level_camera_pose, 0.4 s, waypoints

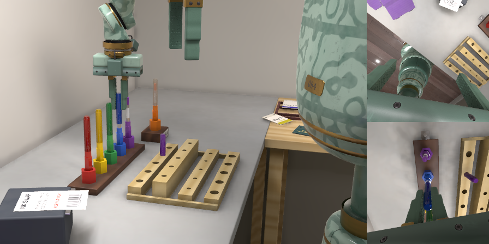R -150 294 1176, 0 100 0, 100 0 -8, 13. L 1 99 768, 0 100 0, -21 0 98, 110. Base. Camera 1238, 0 28 96, 100 -2 0
R462574544500600500600500492013 L500525442500600500479500598110 B500500500

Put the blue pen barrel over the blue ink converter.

R462575544500600500600500492009
